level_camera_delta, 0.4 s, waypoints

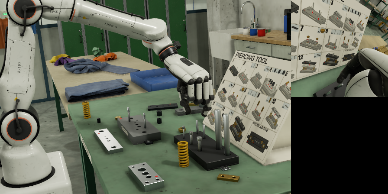R 137 360 1204, 0 100 0, 79 0 -61, 22, tips 21 36 177, 22 97 178, 9 62 105, -14 57 94, -30 56 85. Base. Camera 469, -2 24 97, 100 9 0

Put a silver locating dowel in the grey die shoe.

R500505500500500500501t500500500i500500500m500500500r500500500l500500500 B500500500
